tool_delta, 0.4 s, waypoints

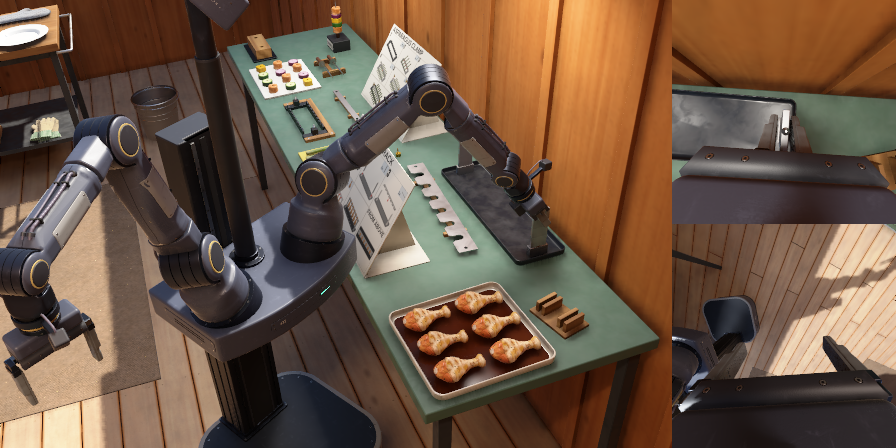R -518 850 781, 0 100 0, -68 0 -73, 110. L 460 1129 1492, 52 84 16, 29 0 -96, 17. Base. Camera 1247, -5 59 80, 100 8 0

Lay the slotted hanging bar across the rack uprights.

R500500500500500500500 L500500501500500500518
